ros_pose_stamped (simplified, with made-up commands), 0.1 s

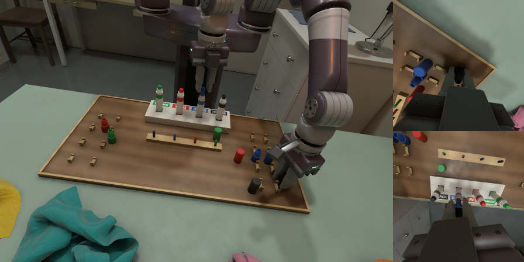R 374 45 145, 1 1 -100, 33 -94 0, 21. L 570 287 29, 0 0 -100, 91 41 0, 22. Base. Camera 941 51 465, -75 -1 -66, -12 99 12
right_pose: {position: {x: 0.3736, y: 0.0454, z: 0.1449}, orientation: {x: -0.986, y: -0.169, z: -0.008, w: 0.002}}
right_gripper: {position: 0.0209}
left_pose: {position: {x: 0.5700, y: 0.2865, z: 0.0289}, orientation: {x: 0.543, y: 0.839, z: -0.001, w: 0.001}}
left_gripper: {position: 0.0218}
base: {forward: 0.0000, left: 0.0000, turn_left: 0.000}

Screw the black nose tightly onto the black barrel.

right_pose: {position: {x: 0.3737, y: 0.0454, z: 0.1582}, orientation: {x: -0.986, y: -0.169, z: -0.007, w: 0.002}}
left_pose: {position: {x: 0.5701, y: 0.2865, z: 0.0285}, orientation: {x: 0.543, y: 0.839, z: -0.001, w: 0.001}}
left_gripper: {position: 0.0000}
base: {forward: -0.0001, left: 0.0002, turn_left: 0.000}
